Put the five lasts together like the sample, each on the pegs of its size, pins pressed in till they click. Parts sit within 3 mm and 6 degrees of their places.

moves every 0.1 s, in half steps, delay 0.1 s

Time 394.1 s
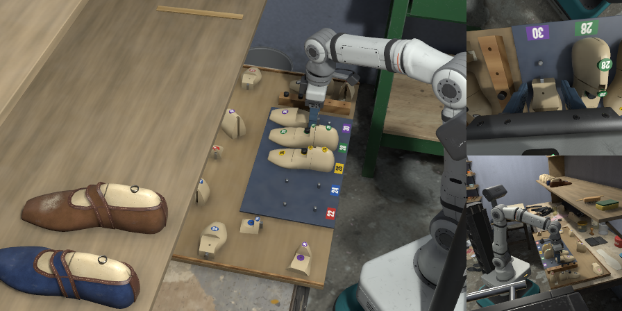C545 R551814602500600501479501402058e617736538

R492422442500470500500
R486446419500454500470
R487470406500442500500
R487486403500434500500
R487494406498426499500
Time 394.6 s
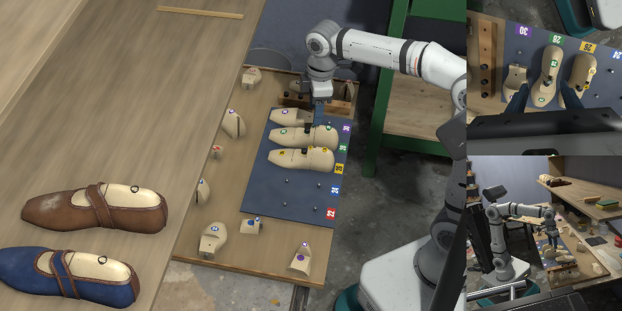C545 R548801581500600501521501402046e624734528

R487498409498422499500
R489502413498420499500
R489502413500418500500
R489504416500416500500
R489504416498416499500
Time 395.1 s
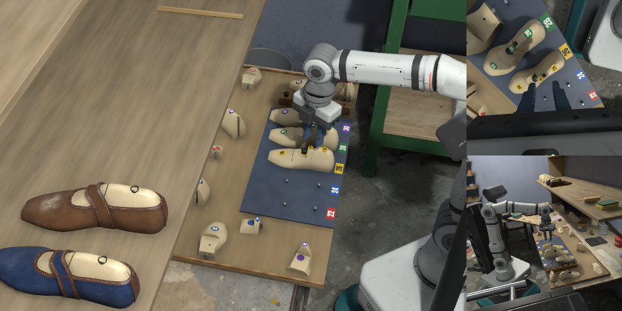C545 R545801558500600502581501442028e631734523

R488506417498416499500
R489508419497416500500
R489510419499416502500
R488510417499416502500
R489512416498416499500
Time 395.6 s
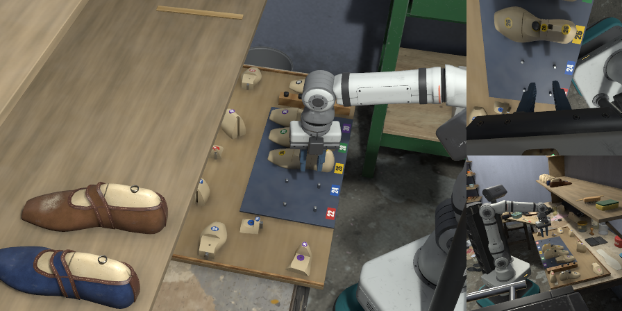C545 R541804536500600502599500515028e633734522

R489514416498418499500
R489514413500420500500
R487514409499424502500
R487516406497428500500
R487518406498434499500
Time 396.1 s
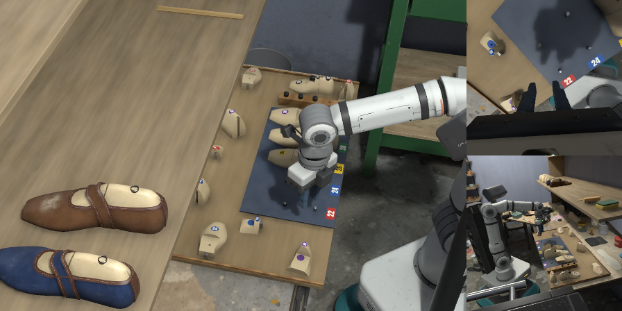C545 R538808513500600501565499576028e630734522

R486516410498446499500
R488516420497458500500
R492512440499474502500
R494508458499486502500
R494502479
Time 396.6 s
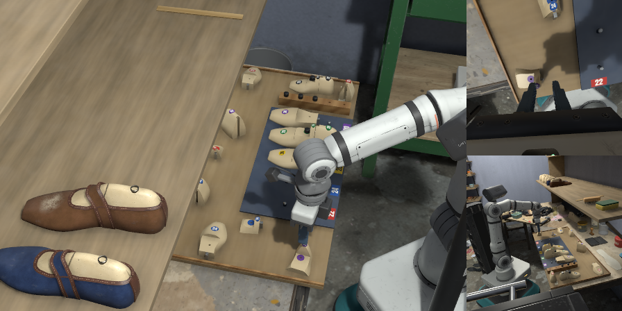C545 R536811494500600501535499594028e624734520

R498500493498498499500
hold
R500500500500500500500
R499504502
R502524501
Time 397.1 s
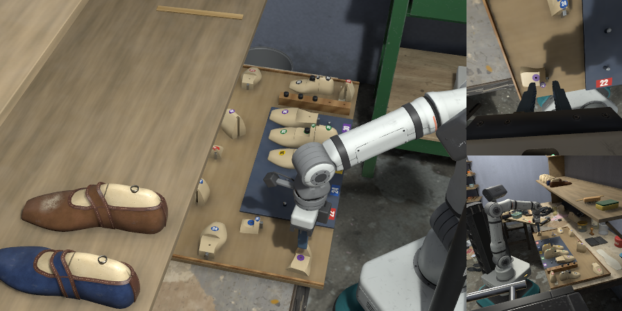C545 R535811493500600501534499594028e623734519

R502544501500498500500
R502544501
R500532500
R500518500
R500510500
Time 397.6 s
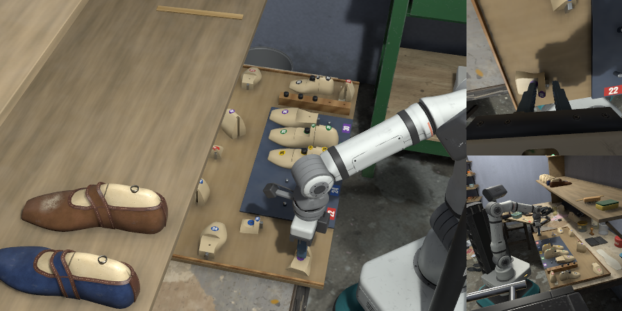C545 R536820493500600501533499594028e621735519

hold
hold
R500500500500500500472
hold
hold
hold
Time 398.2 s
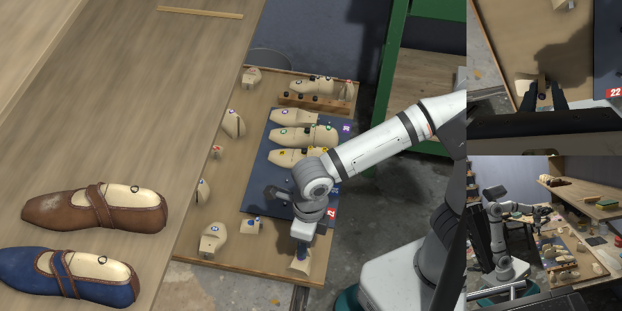C545 R536821493500600501533499594018e621735519

hold
hold
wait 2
R502480510500502500500
R504460525500504500500
R509452556500512500500
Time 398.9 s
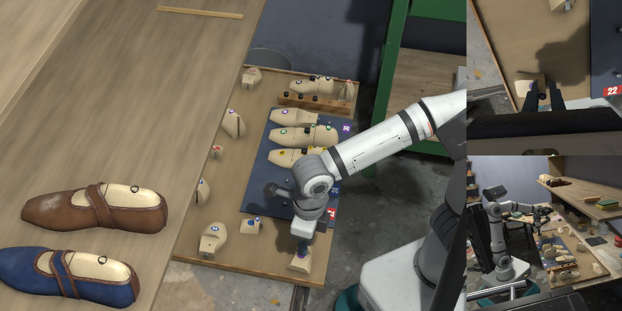C545 R536817496500600501535499594017e623734520

R514456584500522500500
R516460602500530500500
R518466607501536498500
R517470608501542498500
R518470607501546498500
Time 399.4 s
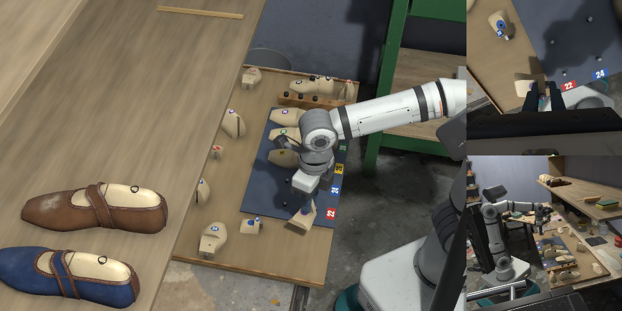C545 R540807521500600500559500580017e632734522

R518474607501548498500
R517476608501552498500
R517478608501554498500
R517482608504554498500
R518484607504554498500
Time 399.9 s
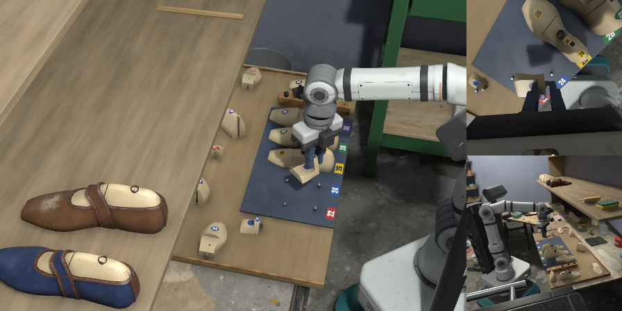C545 R545801549501600500589499545017e633734522

R517486608501554498500
R516488610501552498500
R517492611503550497500
R517494611503546497500
R517498611501542498500
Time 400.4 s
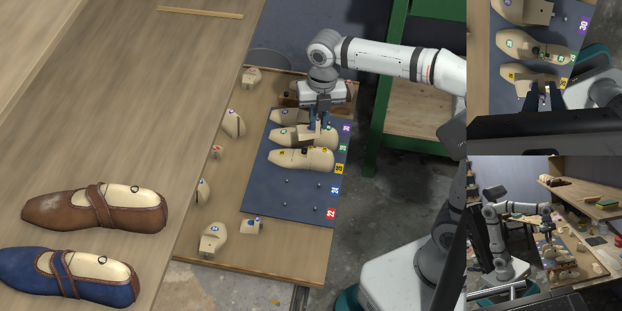C545 R550798577503600500600497501017e626734527

R517508611503538500500
R518522607503532500500
R513546586501522498500
R508560558501514498500
R503558530
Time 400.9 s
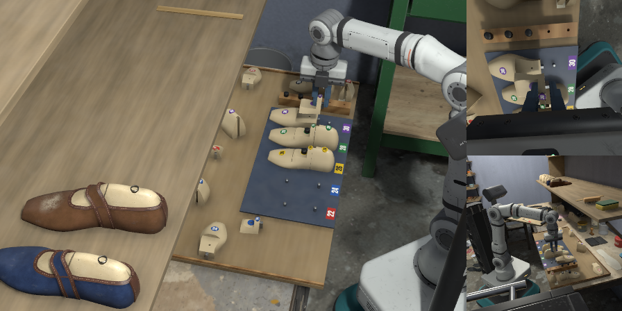C545 R553806601503600500597497477017e618736537

R501542511
R500524503
hold
hold
hold
R496504502500502500500
